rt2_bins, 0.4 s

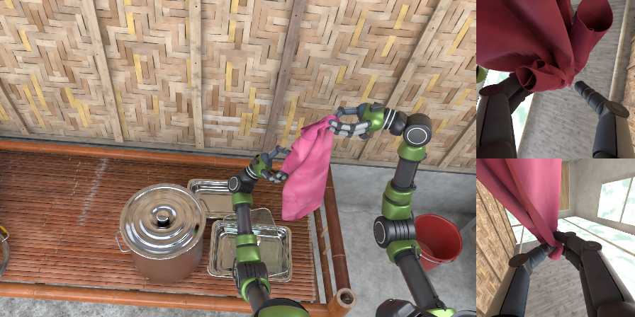R 600 95 939, -30 95 0, -95 -30 0, 0, tips 0 -4 145, 12 3 146, -12 4 148. L 653 183 666, -41 -53 74, 91 -17 38, 60, tips 0 39 146, 12 -38 146, -12 -38 146. Camera -176 384 1783, 60 -3 -80, 4 -100 7

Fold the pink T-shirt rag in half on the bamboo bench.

0 128 128 128 128 128 128 254 128 128 128 128 128 128 128 128 128 128 128 128 128 128 128 133 128 128 128 128 128 128 128 128 128
